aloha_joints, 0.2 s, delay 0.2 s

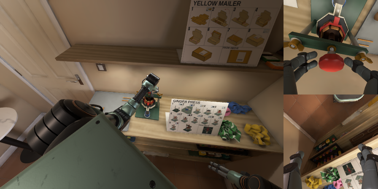R joints -8 10 120 9 -96 -85, 420 -270 1036, 25 0 -97, 0 100 0, 126, tips 0 -75 146, 12 74 147, -12 74 147. L joints 22 14 90 -3 -93 -50, 595 387 1094, 31 29 -91, -69 73 -1, 60, tips 0 39 137, 12 -38 139, -12 -38 138. Torso joints 945. Base. Head 41 48. Camera 112 52 1705, 50 44 -74, 66 -75 0
[0.389, 0.236, 1.563, -0.055, -1.617, -0.875, 0.48, 0.000, 0.039, 0.137, 0.012, -0.038, 0.139, -0.012, -0.038, 0.138, -0.143, 0.171, 2.088, 0.160, -1.680, -1.484, 1.00, 0.000, -0.075, 0.146, 0.012, 0.074, 0.147, -0.012, 0.074, 0.147, 0.945, 0.000, 0.000, 0.000, 0.723, 0.836]

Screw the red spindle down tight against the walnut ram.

[0.523, 0.289, 1.386, 0.135, -1.753, -0.894, 0.48, 0.000, 0.039, 0.137, 0.012, -0.037, 0.139, -0.012, -0.038, 0.138, -0.143, 0.171, 2.089, 0.160, -1.680, -1.484, 1.00, 0.000, -0.075, 0.146, 0.012, 0.074, 0.147, -0.012, 0.074, 0.147, 0.945, 0.000, 0.000, 0.000, 0.721, 0.837]
